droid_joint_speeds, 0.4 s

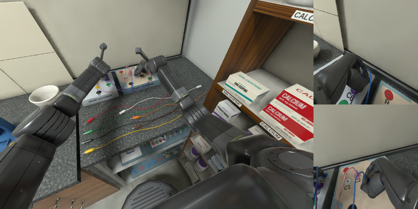R joints 51 13 -20 69 26 -58 56, 710 -147 62, 32 61 -72, 89 -45 1, 2, tips 19 34 107, 19 57 108, 7 45 63, -10 43 56, -22 42 51. L joints 77 -5 -65 31 16 -53 116, 776 23 72, 55 -41 -72, -60 -80 -1, 0, tips 19 -40 105, 20 -49 106, 6 -45 63, -10 -43 56, -22 -42 51. Torso joints 307. Base. Camera 77 -31 495, 60 -25 -76, -37 -93 1

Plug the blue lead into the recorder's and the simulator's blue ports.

[-0.01, 0.00, 0.00, -0.01, 0.00, 0.01, -0.01, 1.00, 0.000, 0.000, 0.000, 0.000, 0.000, 0.000, 0.000, 0.000, 0.000, 0.000, 0.000, 0.000, 0.000, 0.000, 0.000, 0.00, 0.00, 0.00, 0.00, 0.00, 0.00, 0.00, 1.00, 0.000, 0.000, 0.000, 0.000, 0.000, 0.000, 0.000, 0.000, 0.000, 0.000, 0.000, 0.000, 0.000, 0.000, 0.000, 0.000, 0.000, 0.000, 0.000]
